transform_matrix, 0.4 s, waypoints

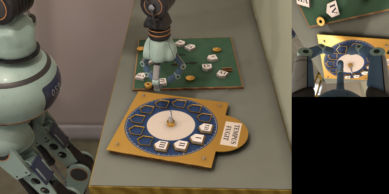R 433 -92 76, -1 0 -100, 83 -56 -1, 38, tips 0 -27 133, 24 13 133, -24 13 133. Base. Camera 597 -1147 781, -16 80 -57, 99 16 -5
matrix: 0.559 0.829 -0.008 0.433 0.829 -0.559 -0.002 -0.092 -0.006 -0.005 -1.000 0.076; gripper: 0.038; thumb: 0.000 -0.027 0.133; index: 0.024 0.013 0.133; middle: -0.024 0.013 0.133
base: 0.000 0.000 0.000

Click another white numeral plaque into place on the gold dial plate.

matrix: 0.426 0.904 -0.006 0.421 0.905 -0.426 0.003 0.009 0.000 -0.007 -1.000 0.043; index: 0.024 0.013 0.132; middle: -0.024 0.014 0.132
